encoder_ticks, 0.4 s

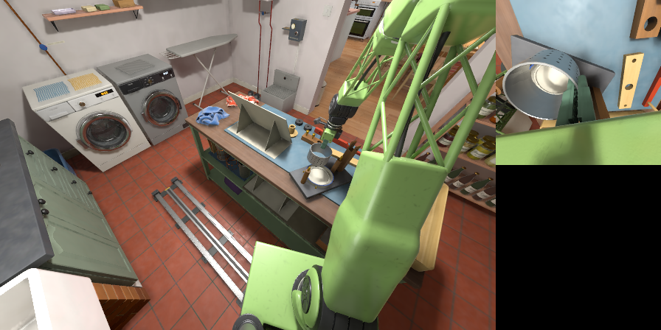R joints 1 32 123 0 25 -72, 703 -16 153, 0 0 -100, 94 -33 0, 3. Torso joints 671. Base. Camera 14 213 766, 61 15 -78, 24 -97 0
2064,2412,3445,2044,2335,1231,3,671,0,0,2048

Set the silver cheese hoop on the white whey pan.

2087,2422,3524,2039,2249,1105,0,671,0,0,2048
